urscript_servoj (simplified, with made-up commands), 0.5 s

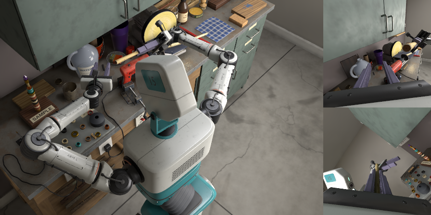R joints 95 66 -94 81 13 80 150, 469 -207 362, -8 98 20, 48 21 -85, 13. L joints 126 34 -113 119 -151 30 94, 543 -53 316, 70 -68 -24, -70 -72 0, 44. Torso joints 349. Base. Camera -468 531 1436, 45 -43 -78, -67 -74 2
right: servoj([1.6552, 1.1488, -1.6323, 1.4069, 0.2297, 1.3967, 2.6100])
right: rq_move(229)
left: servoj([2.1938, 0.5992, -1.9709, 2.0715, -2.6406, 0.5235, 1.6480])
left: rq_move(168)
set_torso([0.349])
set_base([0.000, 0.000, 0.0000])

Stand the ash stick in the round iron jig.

right: servoj([1.6549, 1.1553, -1.6321, 1.4135, 0.2299, 1.3903, 2.6085])
right: rq_move(255)
left: servoj([2.1939, 0.5925, -1.9693, 2.0692, -2.6382, 0.5275, 1.6485])
set_base([0.000, 0.000, 0.1588])
